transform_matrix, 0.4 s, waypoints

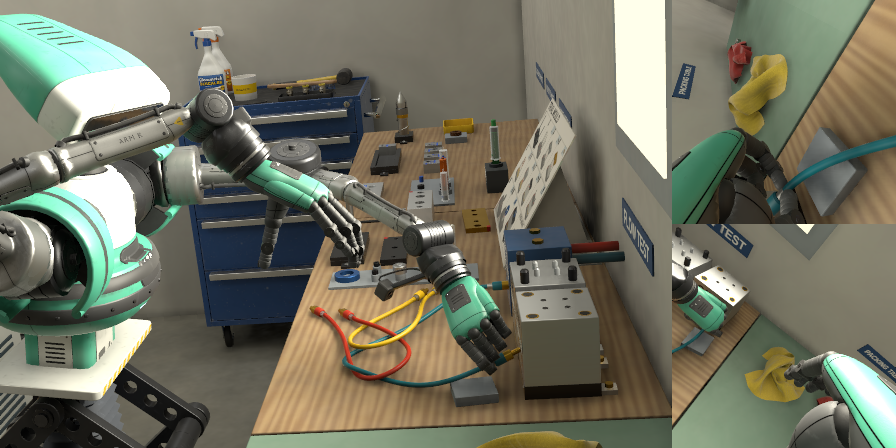R 437 -263 1143, 0 0 -100, 100 0 0, 96, tips 15 -12 123, 21 106 124, 4 106 125, -13 107 122, -28 104 102. L 666 -84 891, 50 3 -87, -4 100 1, 0, tips 22 -38 106, 19 -56 109, 7 -45 62, -10 -43 56, -22 -42 51. Base. Camera 646 -1456 1537, -13 95 -28, 99 11 -10
right matrix: 0.000 1.000 -0.001 0.437 1.000 0.000 0.000 -0.263 0.000 -0.001 -1.000 1.143; gripper: 0.096; thumb: 0.015 -0.012 0.123; index: 0.021 0.106 0.124; middle: 0.004 0.106 0.125; ring: -0.013 0.107 0.122; little: -0.028 0.104 0.102
left matrix: -0.866 -0.041 0.498 0.666 -0.033 0.999 0.026 -0.084 -0.499 0.006 -0.867 0.891; gripper: 0.000; thumb: 0.022 -0.038 0.106; index: 0.019 -0.056 0.109; middle: 0.007 -0.045 0.062; ring: -0.010 -0.043 0.056; little: -0.022 -0.042 0.051
base: 0.000 0.000 0.000

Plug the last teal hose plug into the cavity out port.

right matrix: 0.000 1.000 0.000 0.437 1.000 0.000 0.000 -0.263 0.000 0.000 -1.000 1.143
left matrix: -0.867 -0.041 0.497 0.665 -0.032 0.999 0.026 -0.084 -0.498 0.006 -0.867 0.892; thumb: 0.019 -0.048 0.100; index: 0.021 -0.044 0.103; middle: 0.007 -0.046 0.062; ring: -0.011 -0.043 0.056; little: -0.021 -0.041 0.051
base: 0.000 0.000 -0.001
